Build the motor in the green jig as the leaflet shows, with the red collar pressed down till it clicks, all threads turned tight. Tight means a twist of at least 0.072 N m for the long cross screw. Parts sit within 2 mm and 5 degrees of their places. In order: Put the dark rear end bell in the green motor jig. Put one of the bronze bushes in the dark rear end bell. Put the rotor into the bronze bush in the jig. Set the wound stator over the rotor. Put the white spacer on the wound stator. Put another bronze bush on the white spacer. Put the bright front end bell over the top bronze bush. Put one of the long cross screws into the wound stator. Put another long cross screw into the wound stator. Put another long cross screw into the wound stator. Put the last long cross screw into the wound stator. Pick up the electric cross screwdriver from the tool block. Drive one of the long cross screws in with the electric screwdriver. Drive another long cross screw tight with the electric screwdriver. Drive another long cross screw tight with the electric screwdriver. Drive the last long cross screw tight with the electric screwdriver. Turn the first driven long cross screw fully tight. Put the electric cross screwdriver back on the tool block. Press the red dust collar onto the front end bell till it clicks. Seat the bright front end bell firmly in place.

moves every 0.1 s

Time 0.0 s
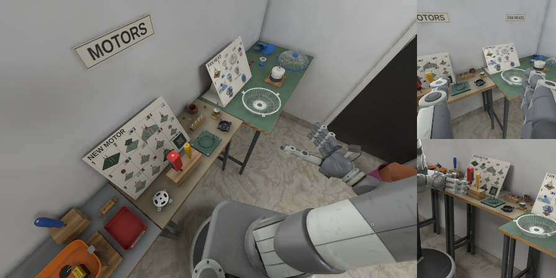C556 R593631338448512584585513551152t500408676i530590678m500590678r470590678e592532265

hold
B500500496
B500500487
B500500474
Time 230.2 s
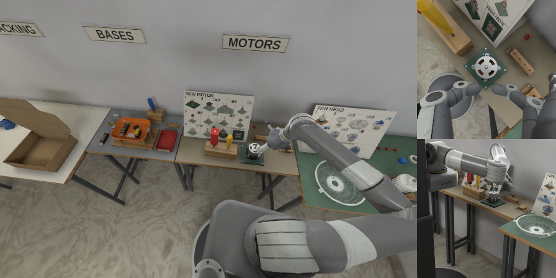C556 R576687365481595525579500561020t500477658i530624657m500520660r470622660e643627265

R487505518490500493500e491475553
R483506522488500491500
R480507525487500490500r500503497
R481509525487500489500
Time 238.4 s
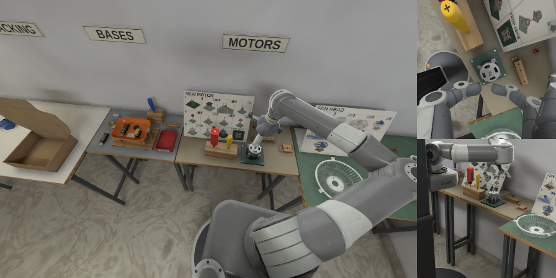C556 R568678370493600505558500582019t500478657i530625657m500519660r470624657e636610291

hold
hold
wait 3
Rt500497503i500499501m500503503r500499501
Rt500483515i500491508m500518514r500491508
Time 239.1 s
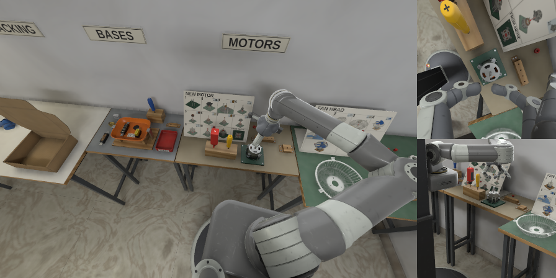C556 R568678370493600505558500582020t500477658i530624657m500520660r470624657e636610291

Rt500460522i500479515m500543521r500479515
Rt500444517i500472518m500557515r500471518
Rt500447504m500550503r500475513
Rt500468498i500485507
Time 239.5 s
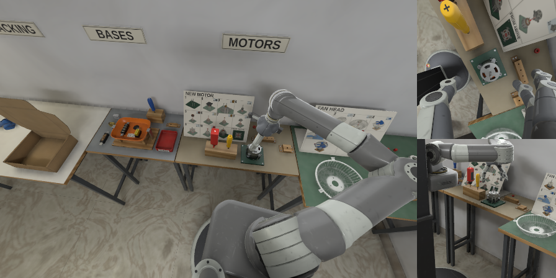C556 R568678370493600505558500582130t500425680i530598675m500577681r470596676e636610291

Rt500483496m500513497
Rr500498501
hold
R498499500500499500500t500507499i500491500m500491500r500490500
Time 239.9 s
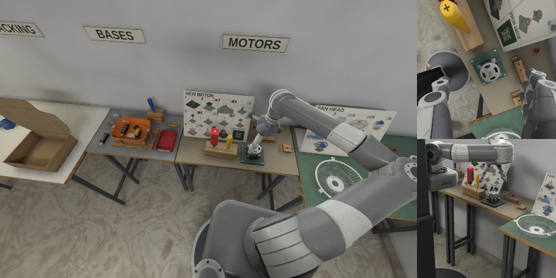C556 R568678370493600505558500582152t500408676i530591678m500590678r470591678e636610291

R494498501t500511499i500488500m500488500r500487500
R488497502500497500500t500510499i500489500m500489500r500489500
R481495502499496500500t500508499i500489499m500489499r500489499
R475493503499495499500t500507500i500489500m500489500r500488500e489495521
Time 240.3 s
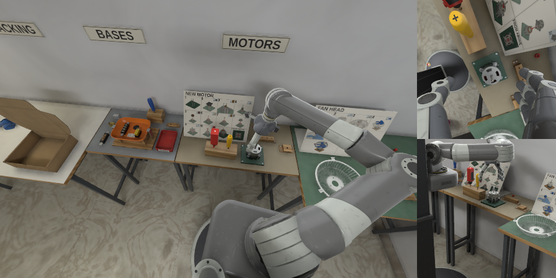C556 R562677371493600504554500584132t500420676i530576678m500575678r470575678e634608295

R470492504500493499500t500507500i500489500m500489500r500488500
R468492504500492499500t500507500i500488500m500488500r500487500
R468491503500492498500t500507500i500488500m500488500r500488500
R467491503499493499500t500508500i500488500m500488500r500488500e482492525
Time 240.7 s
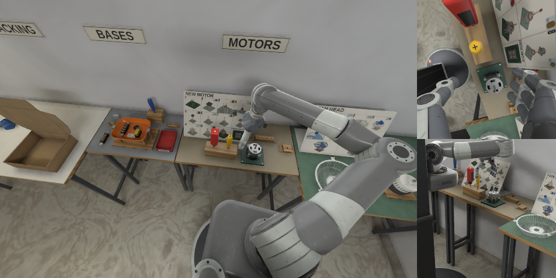C556 R549673373495600503545499590109t500429676i530561678m500560678r470559678e627604306

R467491504499493499500t500509499i500488500m500488500r500488500e482495524
R468492504500492499500t500510499i500488500m500488500r500488500
R468491504500492499500t500511500i500488500m500488500r500488500
R468491504499493499500t500511500i500495500m500495500r500495500
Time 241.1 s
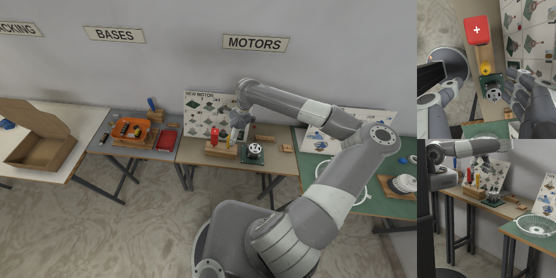C556 R535669374497600502534500594084t500439676i530547678m500546678r470545678e618600317

R468491504499493499500t500511500i500495500m500495500r500496500e477494522
R468492504500493499500t500510500i500496500e477497521
R468491504500493499500t500512500m500497500r500498500e475495520
R469491503500493499500t500502500r500498500
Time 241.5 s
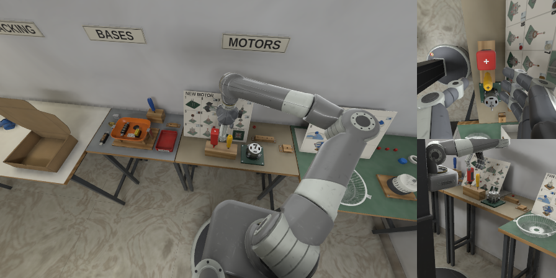C556 R520665376499600500524500597067t500451676i530542678m500542678r470542678e607597327

R473493503500494499500t500504499i500496499m500496499r500496499
R480495502500495500500t500501500i500499500m500499500r500499500
R487496502500496500500t500505500i500498500m500498500r500499500
R493497501t500503500i500501500m500501500r500501500
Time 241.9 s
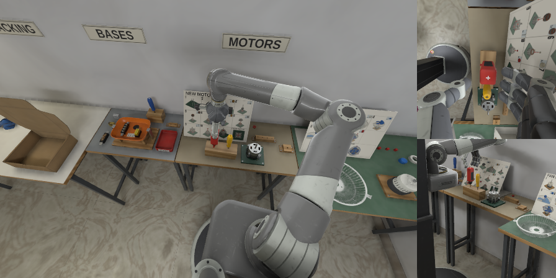C556 R511663377500600500516500599062t500454676i530540678m500540678r470540678e599594332

R497499500i500499500m500499500r500499500
Rt500502500i500501500m500501500r500501500
hold
Rt500501500
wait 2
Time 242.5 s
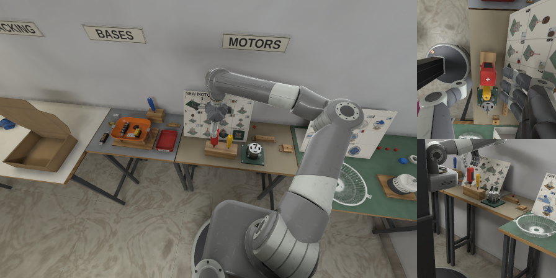C556 R510662377500600500515500599060t500457676i530540678m500540678r470540678e598594332

hold
R500503500
R500507499500499500500
R500515499e501513503
R500523500501499499500e501518504
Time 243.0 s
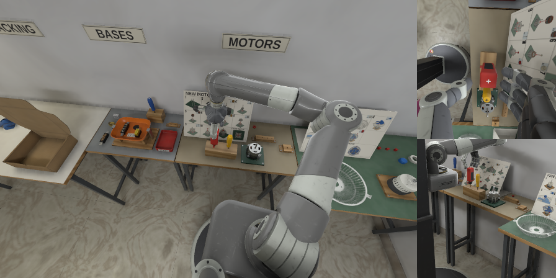C556 R510666377500600500514500599060t500457676i530540678m500540678r470540678e599597333

R500532500e502524504
R500537500e501526504
R500538500e501526503
R500535500e503526501
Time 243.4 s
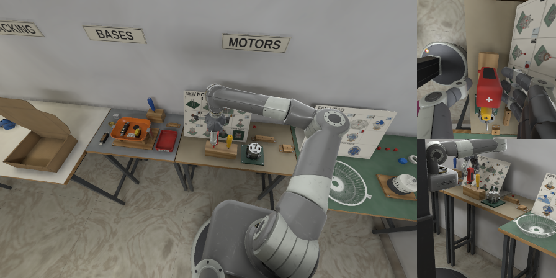C556 R510681377501600500514500599060t500457676i530540678m500540678r470540678e599608334

R500528499
R500520499
R500512500
R500506500
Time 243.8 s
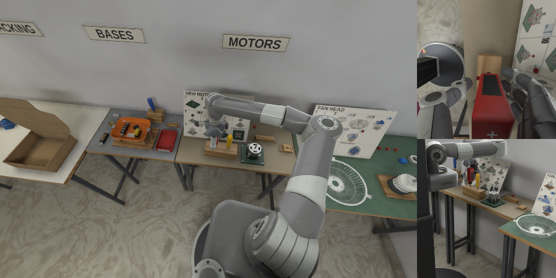C556 R510691377501600500514499599060t500457676i530540678m500540678r470540678e599614335

hold
hold
hold
Rt500508500i500492500m500492500r500492500
Rt500512500i500488500m500488500r500488500
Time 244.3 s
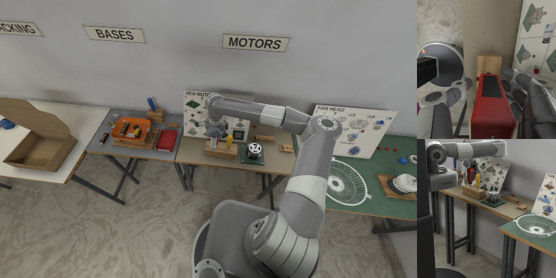C556 R510691377501600501514499599057t500458676i530539678m500539678r470539678e599614335

Rt500512500i500488500m500488500r500488500
R500500500t500501500i500501500m500499500r500501500
Rt500506498i500500499m500497499r500500499
Rt500515495i500495498m500492497r500496498
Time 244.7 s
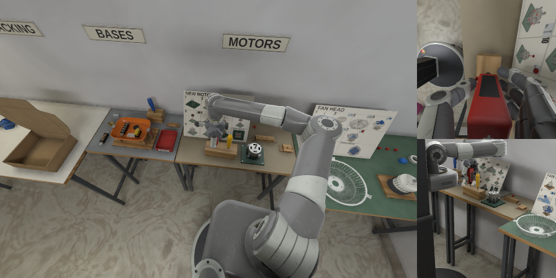C556 R510691377501600501514499599043t500467676i530531678m500534678r470532678e599614335

Rt500523491i500489497m500487496r500489497
hold
Rt500520493i500489498m500478495r500489498
Rm500476495r500489498
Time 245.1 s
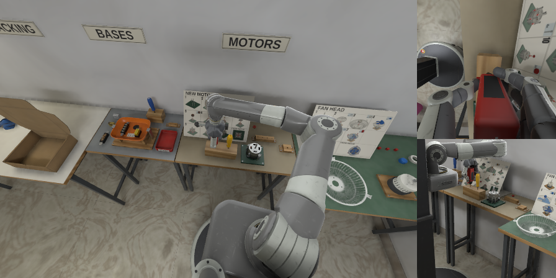C556 R510692377501600501514499599036t500476673i530521675m500535678r470524676e599614335

Rm500475494
Rt500517494i500498500m500473493r500495499
Rt500515495i500501501m500479496r500498500
R501498500t500519493i500499500m500472493r500496500
R501494500t500520492m500471492r500495499
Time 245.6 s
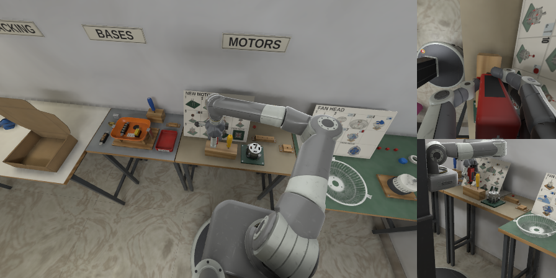C556 R510691377501600501514499599036t500477674i530517675m500536679r470520676e599614335

R500487500t500521492i500496499m500470491r500494498
R499479499r500494498e501489499
R500472499
R500467500
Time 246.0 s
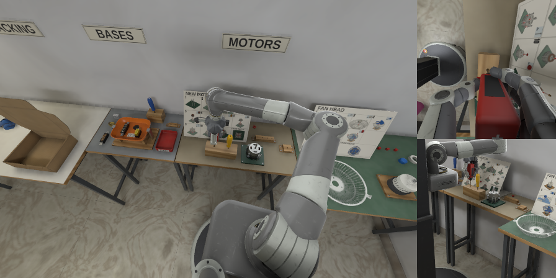C556 R510682377500600501514499599035t500477674i530515675m500536679r470519676e599609334

R501466499t500522491i500499500m500469491e500477497
R503468496
R510474491
R517481484
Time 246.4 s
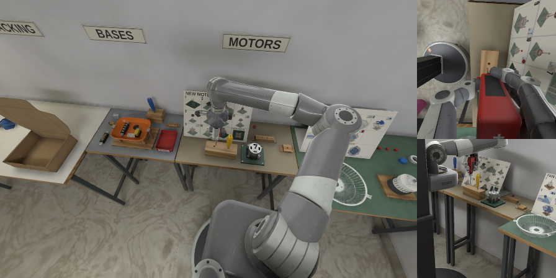C556 R513669374500600501514499599035t500477674i530515675m500536679r470518676e601599331

R525489476e526492479
R532495470500500500500e533499473
R537500469e536502468
R540502474500500500500e534503466
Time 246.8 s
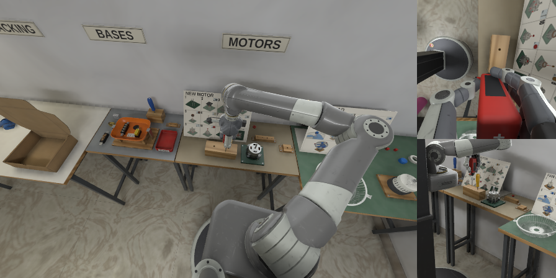C556 R527668362500600502514498599035t500477674i530515675m500536679r470518676e614598320

R543502483e532505465
R546502495e529508466
R547503504500500499500e524510469
R547504510e521514472
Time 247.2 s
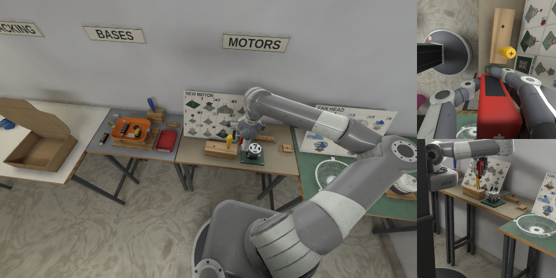C556 R548669360500600502514498599035t500477674i530515675m500536679r470518676e628602304

R542506511m500468490
R533508509
R522510506
R511509503
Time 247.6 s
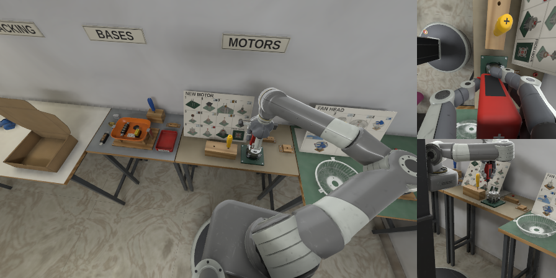C556 R561674364500600502514498599035t500477674i530515675m500536679r470518676e633608296

R504506501
R500502500501500500500
R500499500
R500498500
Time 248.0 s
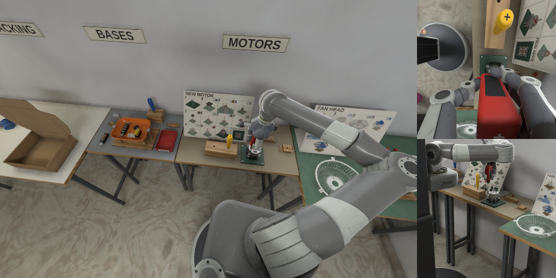C556 R561675364500600503514497599035t500477674i530515675m500536679r470518676e634610296

hold
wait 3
R499500501
R499501502
hold
